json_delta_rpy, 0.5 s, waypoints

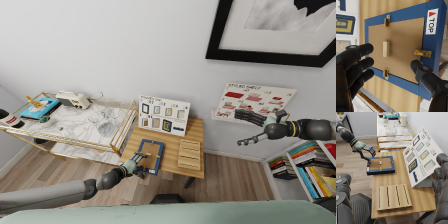R 398 -325 429, 30 89 -34, 95 -30 7, 126, tips 0 -75 145, 23 74 147, 0 74 147, -23 74 147. L 378 163 80, 56 -45 -70, -70 20 -69, 57, tips 0 38 145, 23 -36 146, 0 -36 146, -23 -36 146. Base. Camera 130 -3 843, 66 -2 -75, -3 -100 0

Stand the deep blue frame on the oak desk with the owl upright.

{"right": {"position": {"x": 0.3, "y": -0.2, "z": -0.2}}, "left": {"position": {"x": -49.1, "y": 71.4, "z": -34.4}, "rotation": {"roll": -9.9, "pitch": -18.7, "yaw": -4.8}, "grip": 0.51, "thumb": {"thumb_x": 0.0, "thumb_y": 3.2, "thumb_z": 0.0}, "index": {"index_x": 0.0, "index_y": -3.9, "index_z": 0.0}, "middle": {"middle_x": 0.0, "middle_y": -3.9, "middle_z": 0.0}, "ring": {"ring_x": 0.0, "ring_y": -3.9, "ring_z": 0.0}}, "base": {"forward": 0.3, "left": 0.0, "turn_left": 0.0}}
